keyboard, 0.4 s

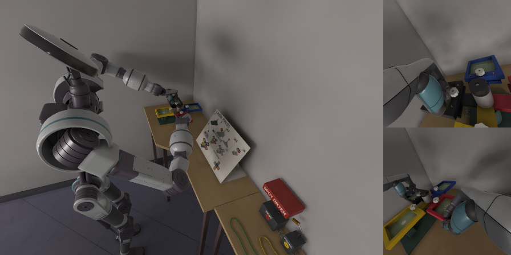R -65 926 1253, -48 67 56, 76 0 65, 1, tips 23 42 153, 26 71 155, 9 56 78. L -113 904 1515, 27 94 20, -60 32 -73, 0, tips 30 -54 100, 26 -60 154, 8 -54 93. Base. Camera 1019, 2 62 78, 100 -3 0

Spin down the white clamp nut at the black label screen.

R> x1 L> d14 f1 s25 index 0 -1 0
